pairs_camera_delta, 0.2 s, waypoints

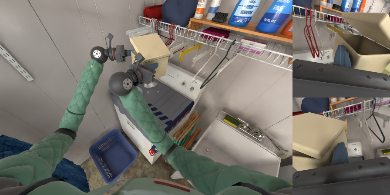R 43 -151 512, 64 -49 59, 76 48 -44, 0. L -45 -251 599, 99 -12 10, 16 74 -66, 0. Head 1 47. Camera 780, 0 -67 -74

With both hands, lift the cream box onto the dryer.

R: position x=-8 y=+37 z=+45 rotation rx=+0.0 ry=-0.7 rz=-0.8 | L: position x=+1 y=+45 z=+38 rotation rx=-0.5 ry=+1.0 rz=+1.7 grip=+1
